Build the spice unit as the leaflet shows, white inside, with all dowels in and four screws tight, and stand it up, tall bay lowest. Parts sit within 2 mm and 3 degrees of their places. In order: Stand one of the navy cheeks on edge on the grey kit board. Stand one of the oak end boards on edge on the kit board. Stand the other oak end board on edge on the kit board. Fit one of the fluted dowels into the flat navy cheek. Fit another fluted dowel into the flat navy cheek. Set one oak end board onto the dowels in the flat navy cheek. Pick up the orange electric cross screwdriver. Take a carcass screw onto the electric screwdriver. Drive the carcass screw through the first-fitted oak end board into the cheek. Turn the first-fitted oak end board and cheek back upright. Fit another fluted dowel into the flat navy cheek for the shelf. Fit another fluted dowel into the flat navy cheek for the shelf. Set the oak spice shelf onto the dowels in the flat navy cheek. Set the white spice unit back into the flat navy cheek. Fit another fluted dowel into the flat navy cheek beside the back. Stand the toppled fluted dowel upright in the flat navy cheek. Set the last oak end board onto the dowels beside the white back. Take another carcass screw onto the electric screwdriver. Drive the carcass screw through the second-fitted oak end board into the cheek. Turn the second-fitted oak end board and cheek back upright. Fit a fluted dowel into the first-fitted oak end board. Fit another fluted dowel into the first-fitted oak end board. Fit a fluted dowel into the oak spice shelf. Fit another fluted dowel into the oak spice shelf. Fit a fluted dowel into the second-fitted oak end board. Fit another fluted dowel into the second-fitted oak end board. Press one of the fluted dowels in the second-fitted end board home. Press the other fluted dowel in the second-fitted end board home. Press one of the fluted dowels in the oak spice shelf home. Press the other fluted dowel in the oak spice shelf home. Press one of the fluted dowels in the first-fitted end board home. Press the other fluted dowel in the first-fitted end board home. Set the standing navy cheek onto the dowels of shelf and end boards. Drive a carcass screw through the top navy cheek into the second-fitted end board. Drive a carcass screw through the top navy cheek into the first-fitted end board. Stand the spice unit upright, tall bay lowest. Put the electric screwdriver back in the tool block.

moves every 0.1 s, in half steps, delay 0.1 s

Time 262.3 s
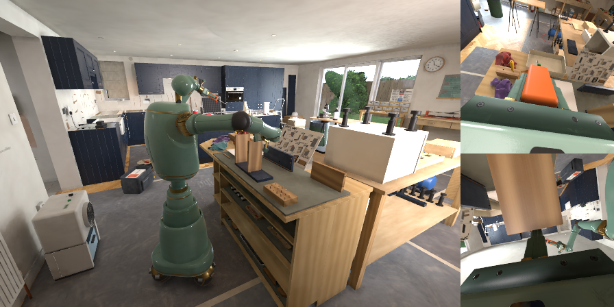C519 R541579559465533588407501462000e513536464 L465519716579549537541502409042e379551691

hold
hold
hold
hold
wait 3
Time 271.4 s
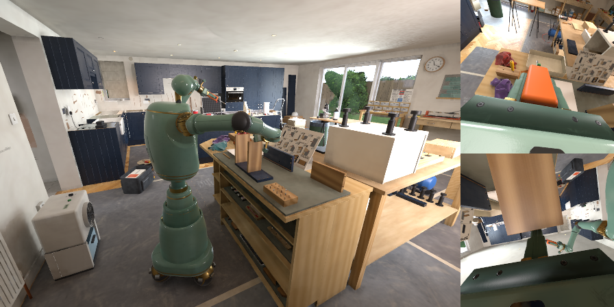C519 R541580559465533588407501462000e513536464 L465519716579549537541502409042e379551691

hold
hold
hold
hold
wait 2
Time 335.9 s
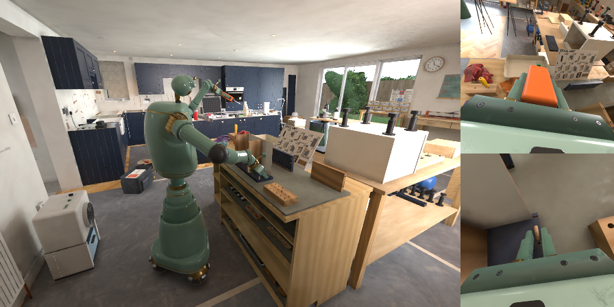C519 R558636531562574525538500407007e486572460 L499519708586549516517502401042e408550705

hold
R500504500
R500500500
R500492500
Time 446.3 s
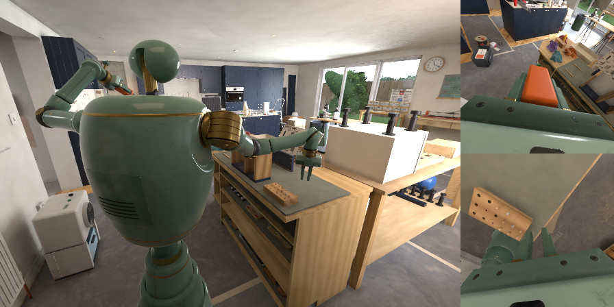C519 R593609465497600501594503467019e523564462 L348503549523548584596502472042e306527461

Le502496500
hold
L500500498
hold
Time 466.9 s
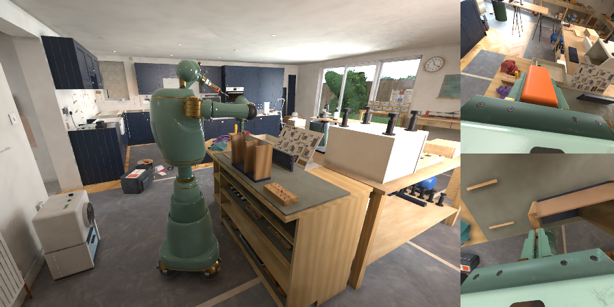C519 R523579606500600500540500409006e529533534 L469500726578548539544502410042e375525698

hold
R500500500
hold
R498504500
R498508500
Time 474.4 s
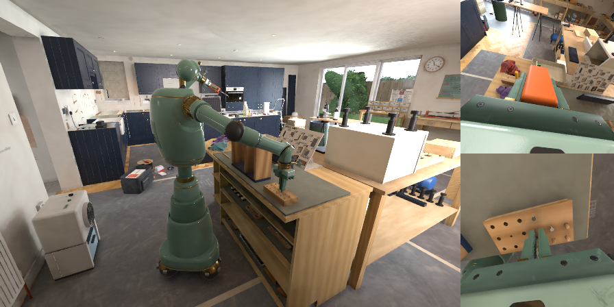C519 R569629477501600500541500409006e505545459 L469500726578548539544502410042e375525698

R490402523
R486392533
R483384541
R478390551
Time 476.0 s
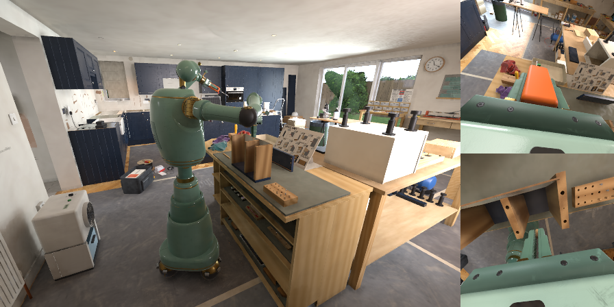C519 R535572546501600499541499409006e520531474 L469500726578548539544502410042e375524698

R435502618e542498609
R435502618e536500619
R438502616e526494620
R440504614e513492625
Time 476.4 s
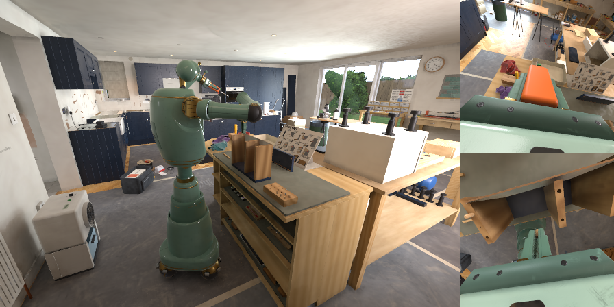C519 R522572572501600499541498409006e530530499 L469500726578548539544502410042e375525698

R442504608e502494618
R449510593e495502600
R461516573e490508580
R474518550e490514555
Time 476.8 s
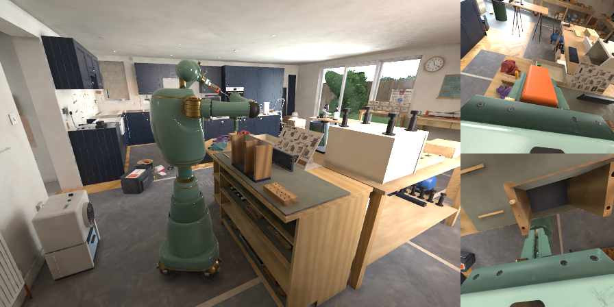C519 R511573593501600498541498409006e532528524 L469500726578548539544502410042e375525698

R486518525e494514526
R493514510
hold
hold
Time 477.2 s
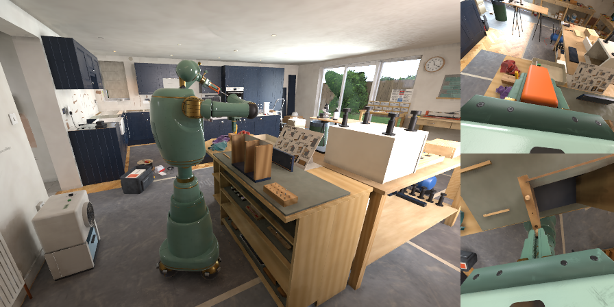C519 R508575599500600499541499409006e530531531 L469500726578548539544502410042e375525698

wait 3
R500506500
R500510502
R500512502
R500514500
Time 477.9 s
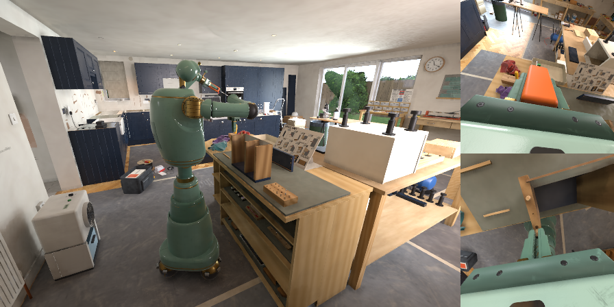C519 R508576599500600499541499409006e530531532 L469500726578548539544502410042e375525698

R500514500
R500514500
R500514498
R498512498
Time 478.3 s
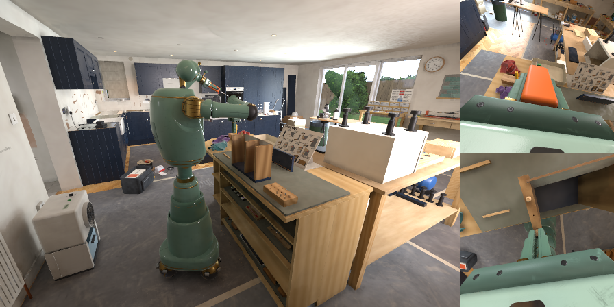C519 R508579599500600499541499409006e530533532 L469500726578548539544502410042e375525698

R498510498
R496512498
R496510498500500500500
R498502498 L498500498
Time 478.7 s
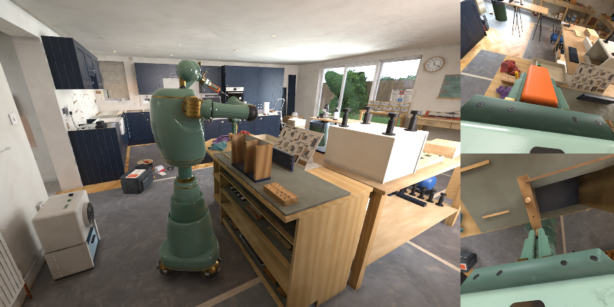C519 R509580599501600500541500409006e530534531 L469500726578548539544502410042e375525698

hold
hold
hold
hold
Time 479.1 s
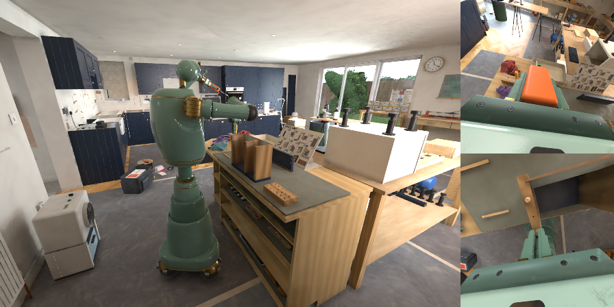C519 R508580599500600500541500409006e530534531 L469499726578548539544502410042e375524698

R500500500
hold
R498502500
R498506500
R498510500
R498516500
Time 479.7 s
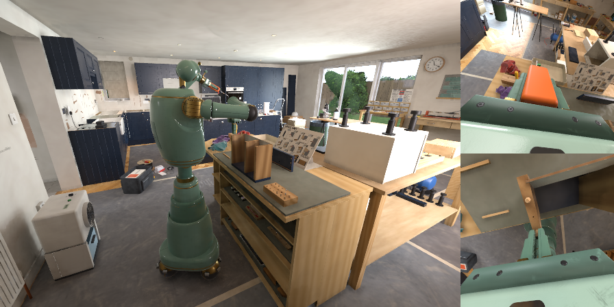C519 R508580599501600500541499409006e530534532 L469499726578548539544502410042e375524698

R498520500
R498518500
R500516500
R500512500500498500514
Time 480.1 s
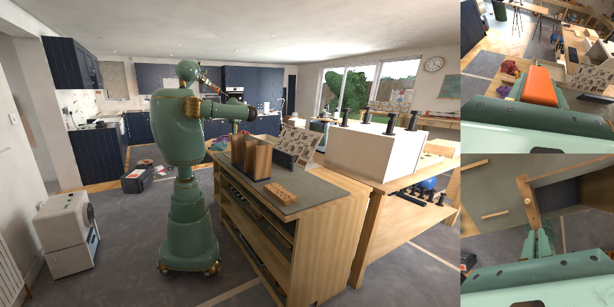C519 R508582599501600500541500409006e530535532 L469499726578548539544502410042e375525698

R498510500500500500513
hold
R498494498500500500500
R498480498
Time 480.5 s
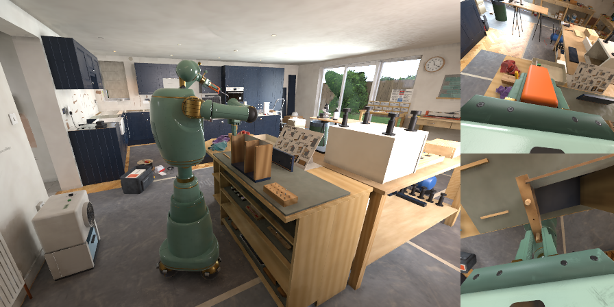C519 R508583599501600500541499409019e530536532 L469500726578548539544502410042e375524698

R500464496
R503450492
R514456467e508468469
R529476432e511490433
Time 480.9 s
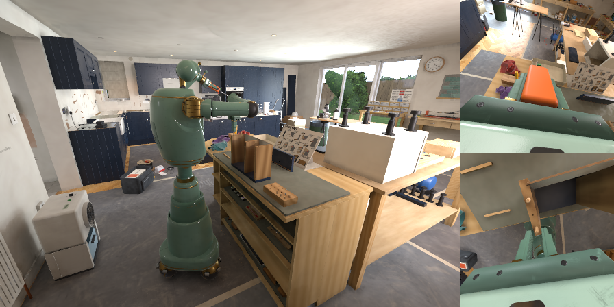C519 R509573598501600500542500409019e530529531 L469500726578548539544502410042e375525698

R545492405e509504400
R556502388
R561506382500500502500
R561506382
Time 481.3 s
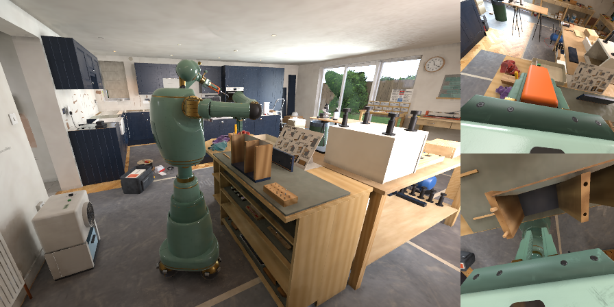C519 R519571577501600501542500409019e532528511 L469500726578548539544502410042e375525698

R560506386e472512386
R560506384e462514389
R560506384e455508397
R563506382
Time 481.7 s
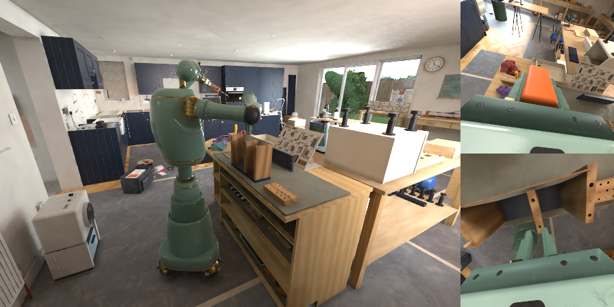C519 R532571552500600501542501409019e526531485 L469499726578548539544502410042e375525698

R561508382
R563506382
R563506382
R562508384
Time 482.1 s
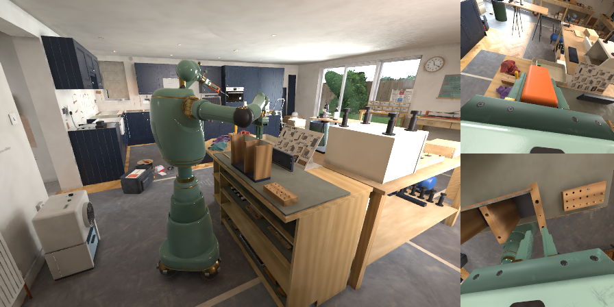C519 R546572527500600501542501409019e514531465 L469499726578548539544502410042e375525698

R558524390
R553548398
R551568405500500500500
R549584409
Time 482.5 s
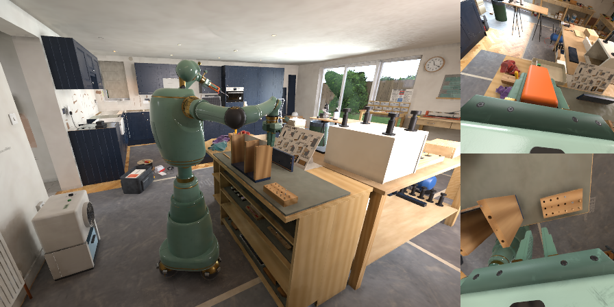C519 R558578504500600500542500409019e505530456 L469499726578548539544502410042e375525698

R538594418
R523600425
R507604434
R494608441
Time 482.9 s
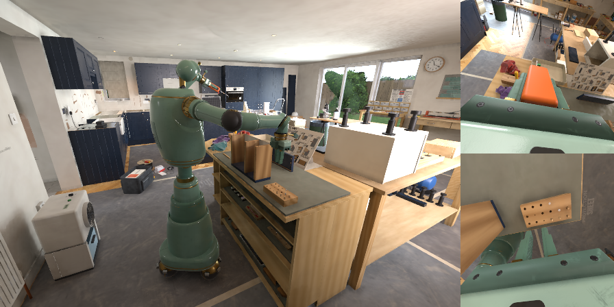C519 R565597487500600501542501409019e502532454 L469499726578548539544502410042e375525698

R490604449
R489602455
R492582469
R495558486
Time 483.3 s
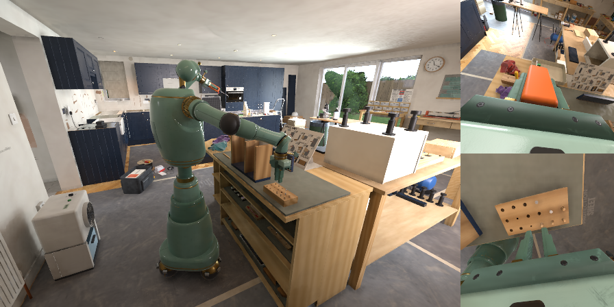C519 R563618477500600500542500409019e500536453 L469499726578548539544502410042e375525698

R496534496 L498502500
hold
hold
R500504498
hold
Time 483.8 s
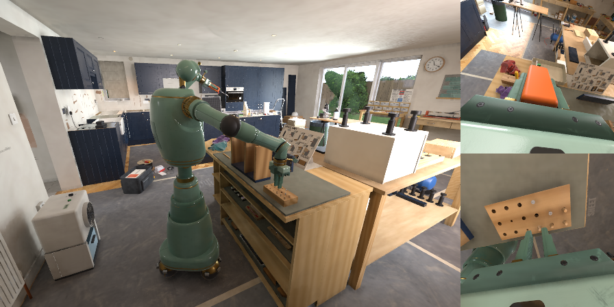C519 R562624476501600500542500409019e501538454 L469500726578548539544502410042e375525698

hold
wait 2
R500504502
hold
hold
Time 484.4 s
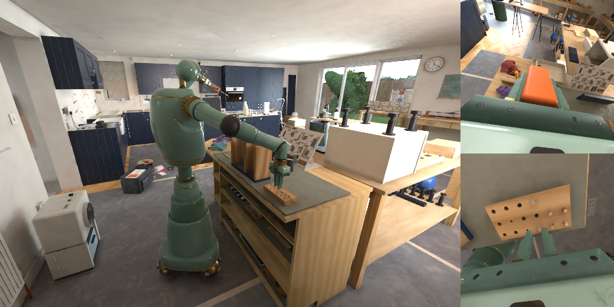C519 R562624476501600500542500409019e501538454 L469500726578548539544502410042e375525698

R498504500
R498512498500502500500
R498522494
R498534494
R499540492
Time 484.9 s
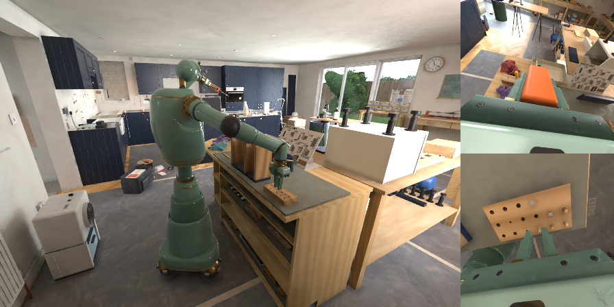C519 R562626475501600500541500409019e501539454 L469500726578548539544502410042e375525698

R498534494
R498522498
R498512500
R500506498500500500481
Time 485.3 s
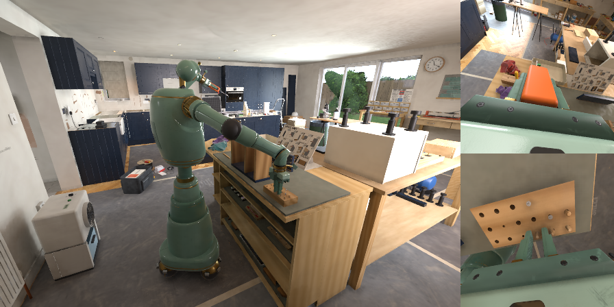C519 R562632474500600500541500409019e502542456 L469500726578548539544502410042e375525698

hold
hold
hold
R498502500
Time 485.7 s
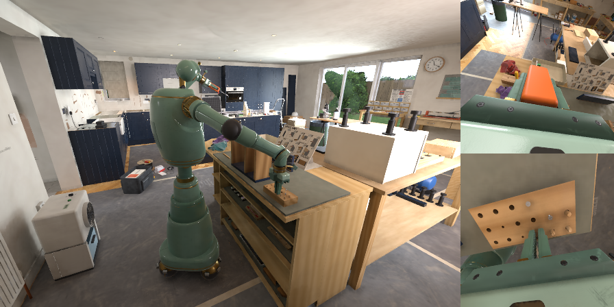C519 R562633474500600500541500409006e502543456 L469500726578548539544502410042e375525698

R498494500
R500484500
R502462502
R501440508
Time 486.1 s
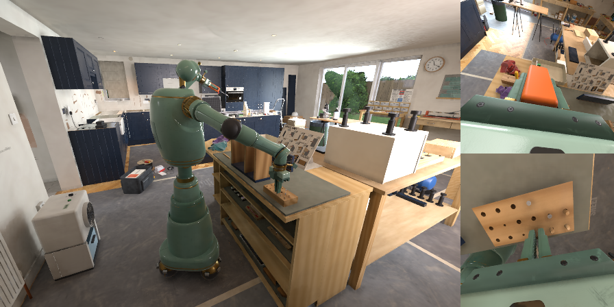C519 R562629474501600500541500409006e502541455 L469500726578548539544502410042e375525698

R505418520
R508404535
R509394545500500502500
R508390553
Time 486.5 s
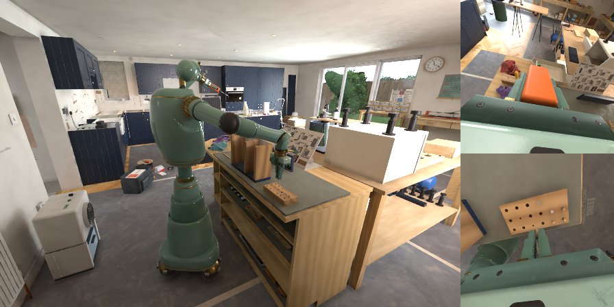C519 R564610480501600500541500409006e500535452 L469500726578548539544502410042e375525698

R502396562
R495402572
R484408581
R476418588
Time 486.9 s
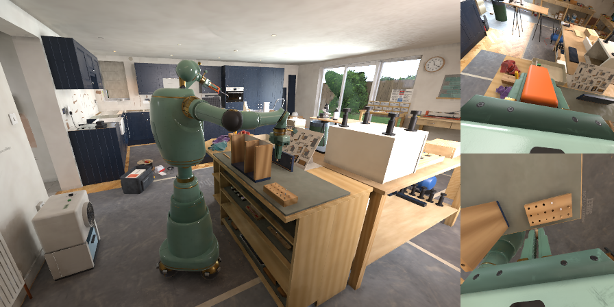C519 R563587494501600500541500409006e503532454 L469500726578548539544502410042e375525698

R471432596
R469448604
R468470612500500500500
R465488620
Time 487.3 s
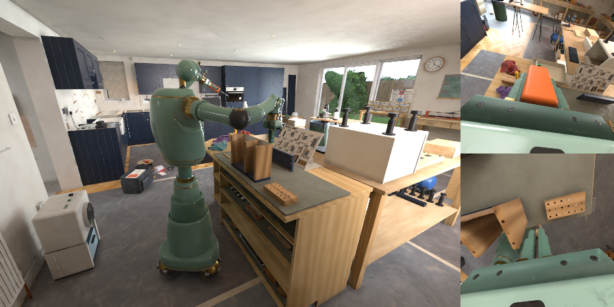C519 R557573516501600500541500409006e510532461 L469500726578548539544502410042e375525698

R463496620
R463500620
R466502614
R468504606500498500500
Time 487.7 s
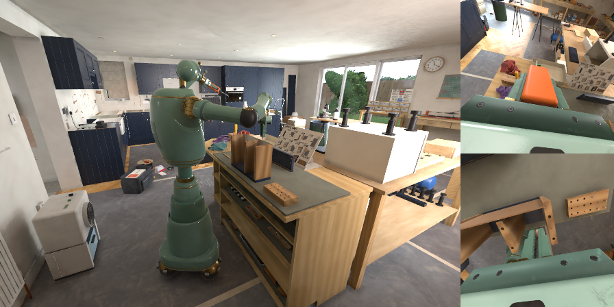C519 R550572543500600500541499409006e521533476 L469500726578548539544502410042e375525698

R474510586
R480516563
R485518535
R493516514
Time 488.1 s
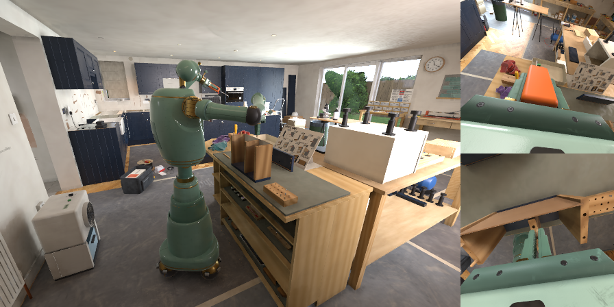C519 R545573560500600499541499409006e528532491 L469500726578548539544502410042e375525698

R498512504
hold
hold
hold
hold
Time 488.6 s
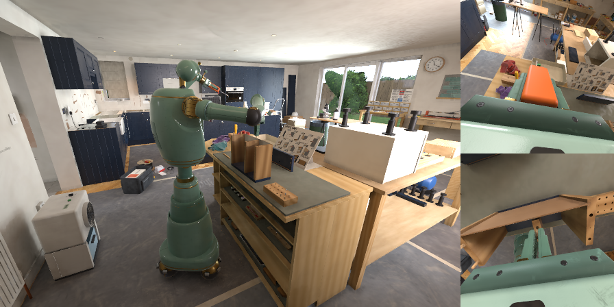C519 R544575561500600500541500409006e528534492 L469500726578548539544502410042e375525698

hold
R500502498
R500502496
hold
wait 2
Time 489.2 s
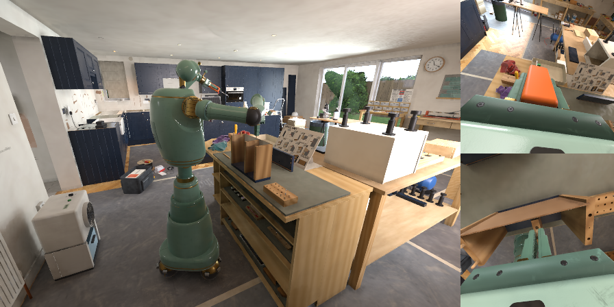C519 R545575561500600500541500409006e528534492 L469500726578548539544502410042e375525698

R498504500
R498508500
R496512500
R496512500
R496512500
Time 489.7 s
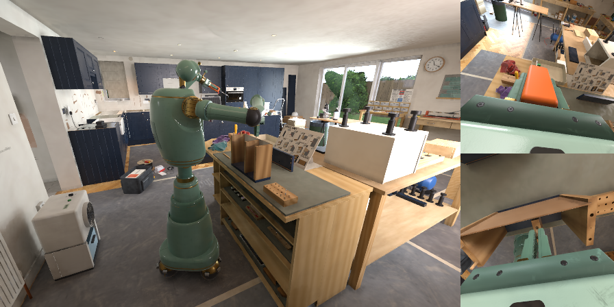C519 R544576561500600500541499409006e528534492 L469500726578548539544502410042e375525698

R498514500
R498514498
R498512498
R500512498
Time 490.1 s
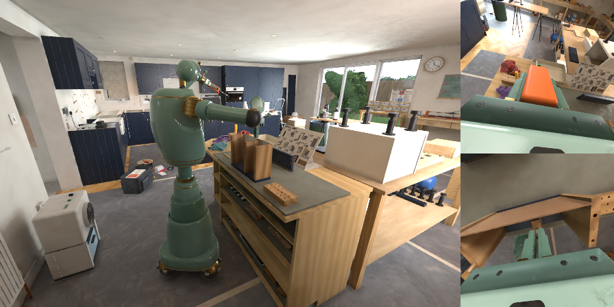C519 R544578561500600499541499409006e528535492 L469500726578548539544502410042e375525698

R500512500
R500514500
R500518498
R500502498
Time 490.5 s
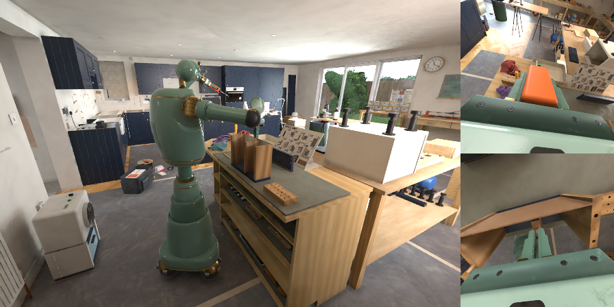C519 R544579561501600500541499409006e528536492 L469499726578548539544502410042e375525698

hold
L500500498
hold
hold
